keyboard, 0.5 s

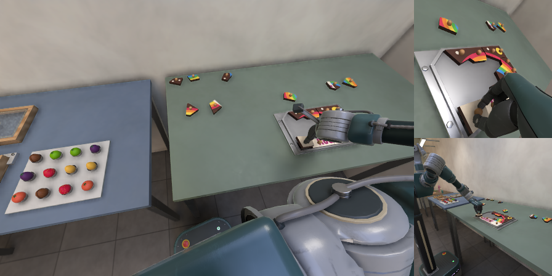R 389 522 317, 0 100 0, 73 0 68, 3, tips 15 33 124, 16 57 126, 7 44 65, -10 42 57, -22 41 52. Base. Head -22 58. Camera 572, 0 85 53, 100 0 0

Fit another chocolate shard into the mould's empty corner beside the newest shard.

> f4 i1 l1 x3
